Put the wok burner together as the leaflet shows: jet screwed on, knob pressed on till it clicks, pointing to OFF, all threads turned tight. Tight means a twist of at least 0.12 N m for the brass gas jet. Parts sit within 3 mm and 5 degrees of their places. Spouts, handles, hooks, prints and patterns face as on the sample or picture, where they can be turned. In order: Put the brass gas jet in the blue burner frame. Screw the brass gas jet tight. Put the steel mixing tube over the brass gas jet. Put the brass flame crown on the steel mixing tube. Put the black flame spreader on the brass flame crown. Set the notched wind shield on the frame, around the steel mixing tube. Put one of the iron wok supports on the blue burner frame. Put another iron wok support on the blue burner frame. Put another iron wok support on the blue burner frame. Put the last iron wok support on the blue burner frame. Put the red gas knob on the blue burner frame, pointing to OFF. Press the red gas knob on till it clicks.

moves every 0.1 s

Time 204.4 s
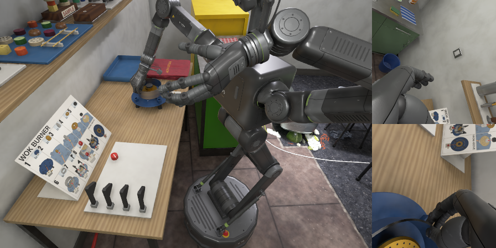C542 R425695541487594532444519419000t515542624i523553625m506552625r490543556l478542551e477575543 L493554353408516536529463589096t515512623i521394624m504394625r487393622l472396602e615561335

R500504499
R500504499
R500504499
R500504499
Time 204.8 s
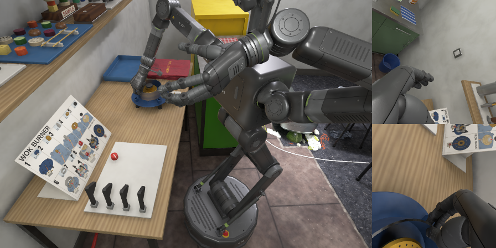C542 R425698541487594532444519419000t515542624i523553625m506552625r490543556l478542551e477578545 L493554353408516536529463589096t515512623i521394624m504394625r487393622l472396602e615561335

R500504499
R500504499
R500504499
R500504499
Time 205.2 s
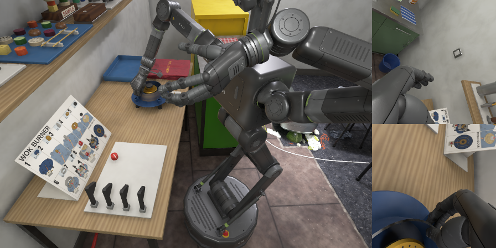C542 R425700541487594532444519419000t515542624i523553625m506552625r490543556l478542551e477580546 L493554353408516536529463589096t515512623i521394624m504394625r487393622l472396602e615561335

R500504499t504544470i496480490
R500503499
R500498499
hold
